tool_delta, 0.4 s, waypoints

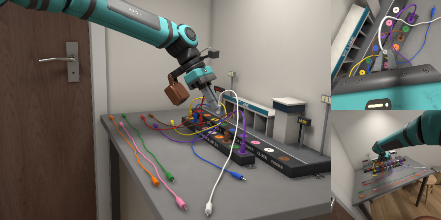R 155 231 956, 48 83 -28, -51 0 -86, 10. Camera 342, 0 25 97, 100 -1 0

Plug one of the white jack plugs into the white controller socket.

R472498538500502500490
